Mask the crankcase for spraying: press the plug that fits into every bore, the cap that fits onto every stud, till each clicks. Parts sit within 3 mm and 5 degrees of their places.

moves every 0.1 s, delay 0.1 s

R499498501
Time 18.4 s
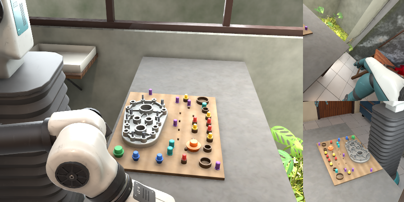C530 R503617331500600500600500501096t515488623i521606624m504606625r487607622l472604602e402574350

B498503505
B494512519
B488523537
B483533552
B479539562
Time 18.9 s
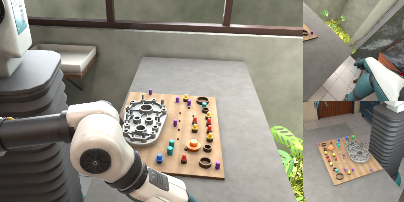C530 R510618344500600501600500508096t515488623i521606624m504606625r487607622l472604602e405573355

B477542566
B478539564
B482532553
B487524539
B493513521
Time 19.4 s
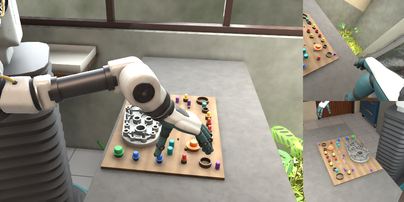C530 R522616393500600500596500529096t515488623i521606624m504606625r487607622l472604602e418574380

hold
R502500500
hold
hold
hold
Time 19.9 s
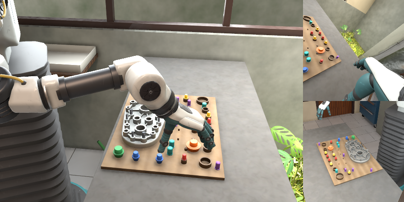C530 R523617397500600501595500531096t515488623i521606624m504606625r487607622l472604602e420574385

hold
hold
hold
hold
hold
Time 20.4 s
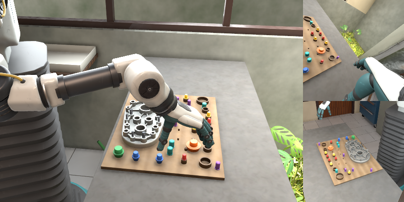C530 R523617397500600500595500531096t515488623i521606624m504606625r487607622l472604602e420574385

hold
hold
Ri501500500r500487501l500497502
Ri502500500m501500500r500460494l502476507
Rm502500500r502439468l506444494
Ri502500500m502500500r503449451l507439465
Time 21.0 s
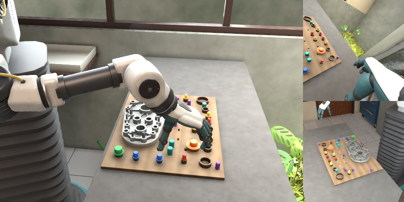C530 R523617398500600500595500531096t515488623i522605624m504606625r487579620l473589608e420574385

Rr502475452l504461454
Rr501495474l502490464
Rl500501488
Rt500502501i500497501m500498500r500500498l501501495
R501500504t500512501i500485501m500488500r500500499
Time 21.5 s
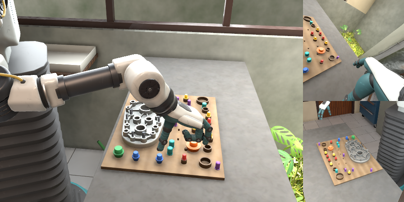C530 R523617397500600500595500531096t515488623i524605624m506606625r490540567l478539562e420574385

R503501509
R506504516500501500500t500513501i500489500m500488500
R508505521t500512500i500490500m500488500
R511508526500501499500t500513500i500489500m500488500
R513509529500501499500t500511500i500489500m500488500
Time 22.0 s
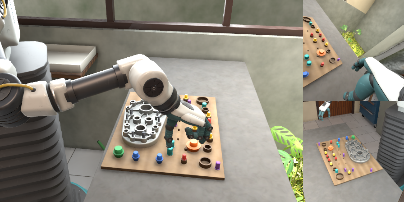C530 R526619403500600500595500530066t515506625i524586626m506588625r490540566l479539560e423581390

R514510532500502499500t500511500i500489500m500488500
R514510533t500510500i500488500m500488500
R514511534500502499500t500509500i500488500m500488500
R514511532500502499500t500509500i500493500m500493500
R514511532500502499500t500508500i500496500m500495500
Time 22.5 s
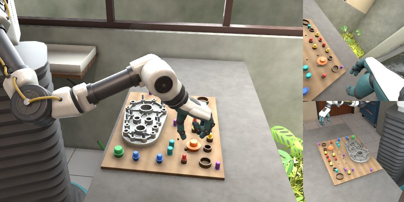C530 R533625418501600501596499527032t515521625i524568626m506570626r490540566l479539560e431595407

R514511532t500504500m500496500
R514511533500502499500i500498499m500499499
R514512532t501510497i499494498m500494498r500500498l500501498
R514512533500502499500t500502500i500500499m500499500r500501500l500500499
R514512532499502499500i500502501r500500501
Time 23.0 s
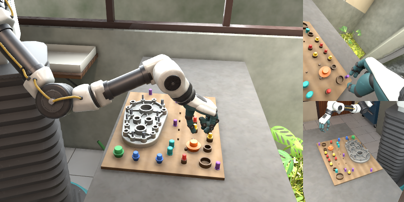C530 R540631434502600501597498524017t516531623i523562624m506564624r490540565l479539559e438602425

R513512532r500500501
R513513531500502499500
R513514531
R513514531500502498500
R513514531
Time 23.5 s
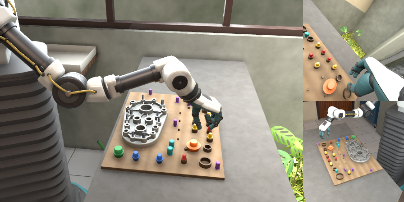C530 R548639449503600501598497522021t515529625i524566626m506565625r490540566l479539559e443602442

R513515531500502499500
R513516528500502499500
R511517525
R507517521500501499500
R505516516500501499500
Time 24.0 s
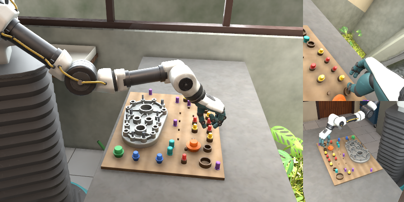C530 R554647462504600501598496519021t515529625i524566626m506565625r490540566l479539559e448598455

R502514509
R500512504
R499507501
hold
hold
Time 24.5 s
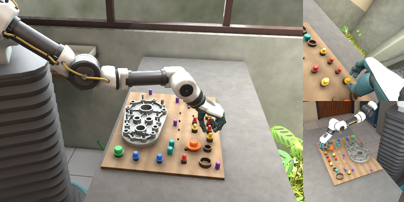C530 R556654465505600501598495518021t515529625i524566626m506565625r490540566l479539559e450596460

hold
hold
hold
R498497501
R497496501
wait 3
R502498501500501499500
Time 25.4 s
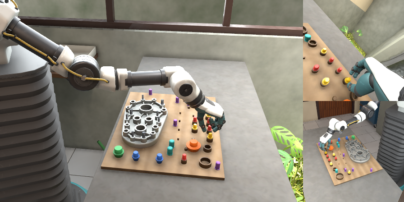C530 R555653465505600501598495518021t515529625i524566626m506565625r490540566l479539559e450596459

R504499501
R503504501499500499500
R500510500
R498512500
R498510500t500506500i500493500m500495500
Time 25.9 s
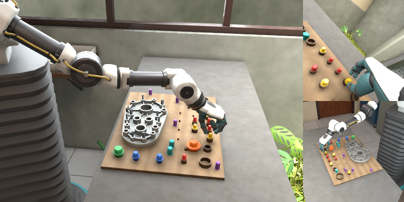C530 R557657465506600500598494518021t515529625i524566626m506565625r490540566l479539559e452594460

R498506501
R499503501t500506500i500493500m500495500
Rt500506500i500493500m500495500
Rt500505500i500493500m500495500
Rt500500499i500493499m500495500
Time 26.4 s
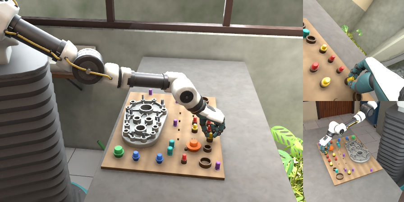C530 R557660465506600500598494518007t515535625i524557626m506558626r490540566l479539559e453592461

Rt500504499i499496499m500499500
Rt501511497i499495498m500497498r500500499l500500499
R498496500t502519494i498494497m500496497r500500497l501500497
R498487500t503521492i498491496m500493496
R496478500m500492496r500500497l501501497
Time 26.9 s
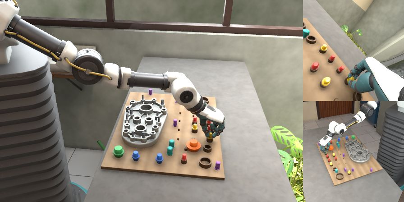C530 R557659465506600500598494518003t515537625i524554626m506557625r490540564l479539558e453592461

R487476501t502518493i497490496m499491495r500500497l501501497
R475482501500499500500t502517494m499490495
R465486501500498500500i497490496r500500497l500500498
R457487501500497500500
R449489501500496500500m500491496r500501497l500500498
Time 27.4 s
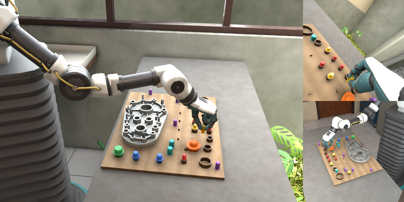C530 R547651465506600500598494519002t515538624i524554626m506557625r490540560l479540554e443604457

R444491501500496501500
R441493502501496501500
R441493502501496501500r500501498l500501499
R440494502500496501500
R441494502500496501500
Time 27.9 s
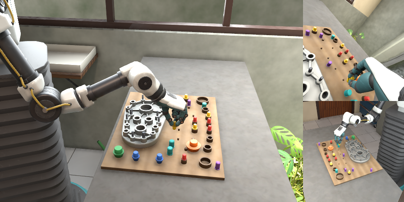C530 R520647466506600501597494525002t515538624i525554626m506557625r490541557l479540552e420619449

R441495502500496501500r499501499l500501499
R441496502500496501500
R442497502500496501500
R446498503501496501500
R451501502
